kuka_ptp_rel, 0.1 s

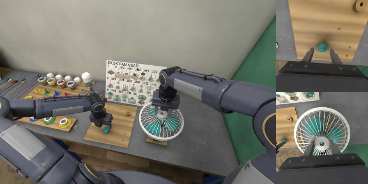R joints -46 29 -18 96 -10 66 35, 412 -34 217, 0 0 -100, -1 -100 0, 51. L joints 63 41 67 123 -69 64 44, 362 279 60, 0 0 -100, -2 -100 0, 56. Torso joints 516. Base. Camera 52 17 712, 69 14 -71, 19 -98 0

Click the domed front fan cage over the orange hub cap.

R: PTP_REL {A1 0.16, A2 0.14, A3 -0.02, A4 0.28, A5 -0.01, A6 -0.45, A7 -0.09}
R: GRIP(41.5)
